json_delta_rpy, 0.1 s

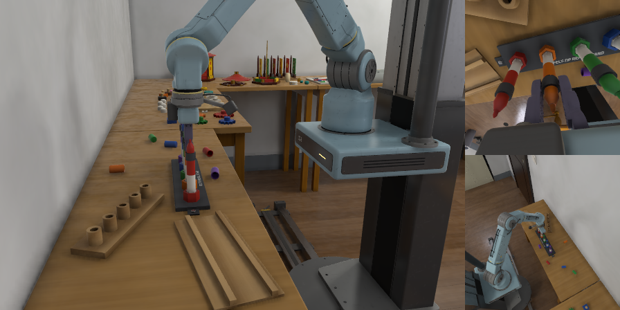R 547 256 116, 1 0 -100, -1 -100 0, 20. Base. Camera 595 1098 361, -16 -94 -30, -99 17 0

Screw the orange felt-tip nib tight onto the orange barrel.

{"arm": {"position": {"x": 1.8, "y": -1.0, "z": -0.1}, "rotation": {"roll": 0.0, "pitch": 0.0, "yaw": -13.0}, "grip": 0.00}}
